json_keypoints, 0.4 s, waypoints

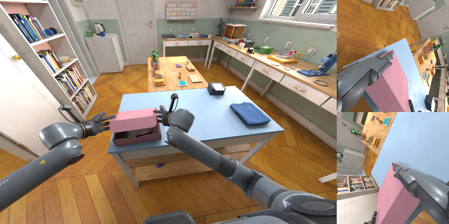R 552 27 191, 41 90 -13, 60 -38 -70, 17, tips 58 103 74, 31 120 117, 6 153 101, -22 145 97. L 548 177 192, 47 -87 -14, -57 -42 71, 16, tips 58 -103 74, 30 -119 118, 6 -153 102, -22 -145 95. Base. Head -9 43. Camera 132 -12 579, 72 -11 -68, -15 -99 0
{"right": {"points": [503.6, -81.8, 206.7, 541.3, 33.6, 203.5, 563.5, 19.7, 177.6], "thumb": [58.2, 103.1, 73.5], "index": [30.6, 119.8, 116.8], "middle": [5.6, 153.2, 101.3], "ring": [-21.9, 144.8, 96.9]}, "left": {"points": [492.6, 282.1, 208.3, 538.1, 169.7, 204.6, 558.8, 184.8, 178.6], "thumb": [57.8, -102.8, 74.1], "index": [30.4, -118.6, 117.5], "middle": [5.6, -153.0, 101.6], "ring": [-22.0, -145.3, 95.3]}, "base": [0.0, 0.0, 0.000], "head": [-0.150, 0.750]}

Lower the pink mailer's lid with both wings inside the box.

{"right": {"points": [496.3, -81.2, 190.4, 534.1, 34.1, 189.5, 557.3, 20.5, 164.3], "thumb": [58.9, 103.3, 73.5], "index": [30.7, 119.8, 116.8], "middle": [5.6, 152.5, 101.9], "ring": [-21.7, 144.1, 97.1]}, "left": {"points": [485.8, 282.9, 191.9, 530.9, 170.1, 191.0, 552.8, 185.2, 165.2], "thumb": [58.4, -103.2, 74.5], "index": [30.6, -120.2, 117.4], "middle": [5.6, -152.9, 101.7], "ring": [-21.6, -144.0, 96.8]}, "base": [0.5, 0.0, 0.000], "head": [-0.165, 0.750]}
